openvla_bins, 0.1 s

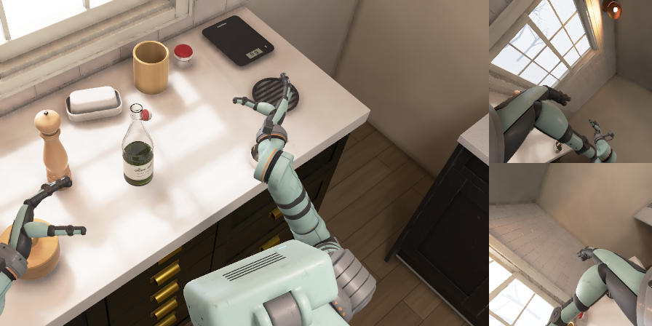R 27 -169 1293, -61 -73 30, 76 -43 49, 81, tips 13 -29 91, 18 108 91, 3 109 91. L -284 71 977, 92 -30 27, 40 78 -49, 81, tips 13 10 103, 18 -89 104, 3 -89 105. Camera 1376, 12 -60 -79

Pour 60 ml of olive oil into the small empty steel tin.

118 135 141 129 124 119 255 128 129 129 128 128 128 128 128 128 128 128 128 128 128 128 255 128 128 128 128 128 128 128 128 128
